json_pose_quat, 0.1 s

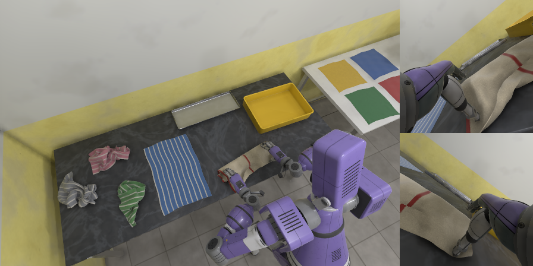R 454 -73 45, 49 7 -87, 86 12 50, 96, tips 15 -12 123, 21 102 125, 4 104 125, -13 105 122. L 392 199 41, 49 6 -87, -86 -12 -49, 96, tips 16 9 124, 21 -102 125, 4 -104 126, -12 -104 122. Base. Camera 98 532 1308, 45 -19 -87, -38 -92 0
{"right": {"position": [0.454, -0.073, 0.045], "rotation": [0.169, 0.635, 0.729, 0.194], "gripper": 0.096, "thumb": [0.015, -0.012, 0.123], "index": [0.021, 0.102, 0.125], "middle": [0.004, 0.104, 0.125], "ring": [-0.013, 0.105, 0.122]}, "left": {"position": [0.392, 0.199, 0.041], "rotation": [0.191, -0.728, 0.636, -0.169], "gripper": 0.096, "thumb": [0.016, 0.009, 0.124], "index": [0.021, -0.102, 0.125], "middle": [0.004, -0.104, 0.126], "ring": [-0.012, -0.104, 0.122]}, "base": [0.000, 0.000, 0.000]}

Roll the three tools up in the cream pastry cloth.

{"right": {"position": [0.439, -0.076, 0.043], "thumb": [0.015, -0.011, 0.124], "index": [0.021, 0.103, 0.125]}, "left": {"position": [0.386, 0.210, 0.040], "rotation": [0.194, -0.728, 0.636, -0.169], "thumb": [0.015, 0.013, 0.122], "index": [0.021, -0.104, 0.125], "ring": [-0.012, -0.105, 0.122]}}
